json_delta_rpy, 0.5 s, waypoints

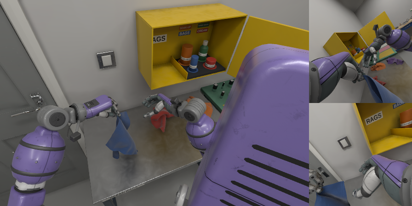R 554 -44 302, 26 79 -55, 95 -32 0, 59, tips 15 10 124, 21 84 125, 4 84 125, -12 85 122. L 538 86 335, 18 -46 -87, -31 81 -50, 0, tips 13 -46 125, 22 -52 126, 4 -45 125, -13 -47 122. Base. Camera 89 118 824, 65 -28 -70, -38 -92 2

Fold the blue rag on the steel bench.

{"right": {"position": {"x": 4.5, "y": 27.4, "z": 16.0}, "rotation": {"roll": -1.5, "pitch": 0.6, "yaw": 0.3}, "thumb": {"thumb_x": 0.1, "thumb_y": -0.3, "thumb_z": 0.0}, "index": {"index_x": 0.0, "index_y": 0.2, "index_z": 0.0}, "middle": {"middle_x": 0.0, "middle_y": 0.2, "middle_z": 0.0}, "ring": {"ring_x": 0.0, "ring_y": 0.2, "ring_z": 0.0}}, "left": {"position": {"x": -2.3, "y": 4.7, "z": -2.2}, "rotation": {"roll": -0.2, "pitch": 0.0, "yaw": -6.0}, "thumb": {"thumb_x": 7.4, "thumb_y": -40.7, "thumb_z": -23.8}, "index": {"index_x": -4.6, "index_y": 27.0, "index_z": -14.0}, "middle": {"middle_x": 2.2, "middle_y": 10.8, "middle_z": -6.6}, "ring": {"ring_x": 0.0, "ring_y": -0.3, "ring_z": 0.0}}}
